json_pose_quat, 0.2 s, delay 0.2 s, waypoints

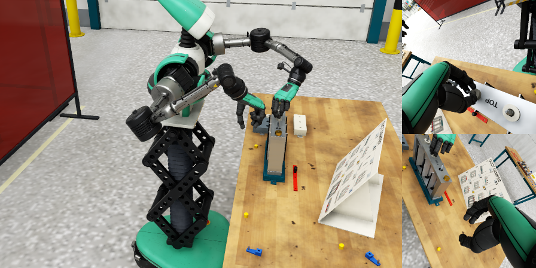R 314 -428 352, -2 -1 -100, 82 57 -2, 29, tips 16 25 124, 24 69 125, 7 69 125, -10 40 66, -21 39 59. L 424 -80 232, 0 -1 -100, 64 77 -1, 9, tips 16 -37 124, 24 -61 127, 6 -60 126, -10 -40 66, -21 -39 60. Base. Camera 374 -1695 1012, -15 86 -49, 98 18 0
{"right": {"position": [0.314, -0.428, 0.352], "rotation": [0.005, -0.463, -0.886, 0.008], "gripper": 0.029, "thumb": [0.016, 0.025, 0.124], "index": [0.024, 0.069, 0.125], "middle": [0.007, 0.069, 0.125], "ring": [-0.010, 0.040, 0.066], "little": [-0.021, 0.039, 0.059]}, "left": {"position": [0.424, -0.080, 0.232], "rotation": [0.004, 0.338, 0.941, -0.004], "gripper": 0.009, "thumb": [0.016, -0.037, 0.124], "index": [0.024, -0.061, 0.127], "middle": [0.006, -0.060, 0.126], "ring": [-0.010, -0.040, 0.066], "little": [-0.021, -0.039, 0.060]}, "base": [0.000, 0.000, 0.000]}

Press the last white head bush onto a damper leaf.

{"right": {"position": [0.313, -0.427, 0.353], "thumb": [0.016, 0.024, 0.124], "index": [0.023, 0.069, 0.125], "ring": [-0.010, 0.040, 0.065]}, "left": {"position": [0.424, -0.080, 0.236], "rotation": [0.001, 0.339, 0.941, -0.003], "gripper": 0.008, "thumb": [0.015, -0.036, 0.124], "index": [0.024, -0.059, 0.126], "middle": [0.006, -0.058, 0.126], "ring": [-0.011, -0.040, 0.066]}, "base": [0.000, 0.000, 0.001]}
